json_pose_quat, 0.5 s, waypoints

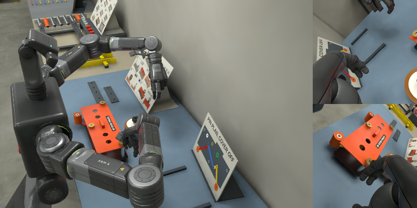R 296 -103 183, 0 0 -100, -16 99 0, 44, tips 15 17 124, 24 76 125, 6 76 125, -10 40 66, -22 39 59. L 500 148 263, 0 1 -100, 19 98 1, 60, tips 15 -9 125, 23 -84 126, 6 -85 126, -10 -40 66, -22 -39 59. Base. Camera 11 -1030 1063, 32 76 -56, 92 -39 1
{"right": {"position": [0.296, -0.103, 0.183], "rotation": [0.001, 0.083, -0.997, 0.000], "gripper": 0.044, "thumb": [0.015, 0.017, 0.124], "index": [0.024, 0.076, 0.125], "middle": [0.006, 0.076, 0.125], "ring": [-0.010, 0.040, 0.066], "little": [-0.022, 0.039, 0.059]}, "left": {"position": [0.500, 0.148, 0.263], "rotation": [0.002, 0.095, 0.995, 0.003], "gripper": 0.060, "thumb": [0.015, -0.009, 0.125], "index": [0.023, -0.084, 0.126], "middle": [0.006, -0.085, 0.126], "ring": [-0.010, -0.040, 0.066], "little": [-0.022, -0.039, 0.059]}, "base": [0.000, 0.000, 0.000]}

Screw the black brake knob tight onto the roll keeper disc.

{"done": true}
